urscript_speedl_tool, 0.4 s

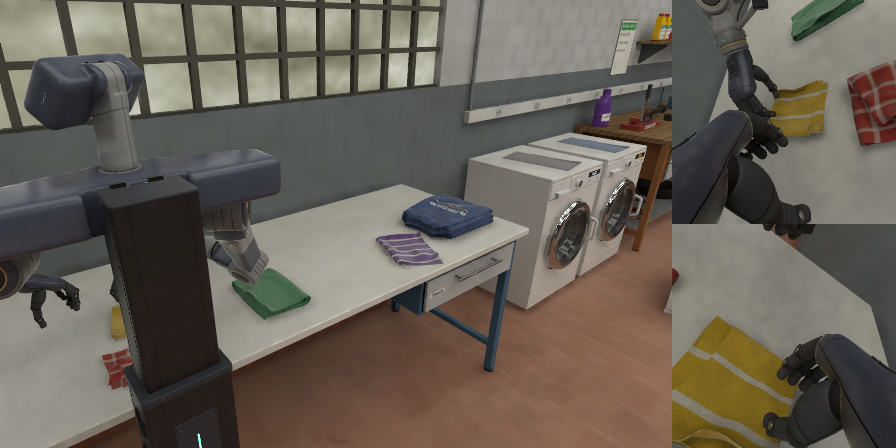R -610 759 1183, 3 100 1, -92 3 -39, 40, tips 15 21 124, 21 75 125, 4 77 125, -12 76 122, -27 78 109. L -707 678 984, 3 100 4, -53 5 -85, 68, tips 15 -6 124, 21 -88 126, 4 -88 125, -12 -88 122, -27 -88 110. Base. Camera 1611, 0 40 92, 100 0 0

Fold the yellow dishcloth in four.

speedl(in_tool([0.010, 0.004, 0.052, 0.01, -0.01, -0.04]), a=5) # right
rq_move(177) # right
set_thumb([0.001, 0.016, -0.004]) # right
set_index([0.000, -0.008, -0.001]) # right
set_middle([0.000, -0.011, -0.001]) # right
set_ring([0.000, -0.005, 0.000]) # right
set_little([0.000, -0.006, 0.000]) # right
speedl(in_tool([0.000, 0.000, 0.000, 0.00, 0.00, 0.00]), a=5) # left
rq_move(76) # left
set_thumb([0.000, 0.000, 0.000]) # left
set_index([0.000, 0.000, 0.000]) # left
set_middle([0.000, 0.000, 0.000]) # left
set_ring([0.000, 0.000, 0.000]) # left
set_little([0.000, 0.000, 0.000]) # left
set_base([0.000, 0.000, 0.000])
